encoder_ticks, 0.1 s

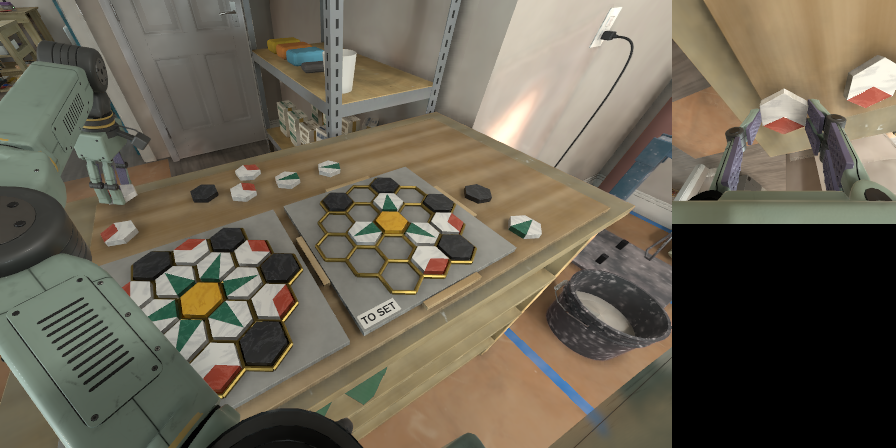R joints -35 109 93 45 88 99 99, 896 184 58, 8 22 -97, -95 32 -1, 57. Torso joints 591. Base. Head -26 43. Camera 230 -36 418, 65 -32 -69, -44 -90 0
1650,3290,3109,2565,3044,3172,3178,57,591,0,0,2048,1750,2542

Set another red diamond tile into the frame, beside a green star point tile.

1613,3319,3087,2671,3017,3204,3056,49,591,0,0,2048,1751,2541
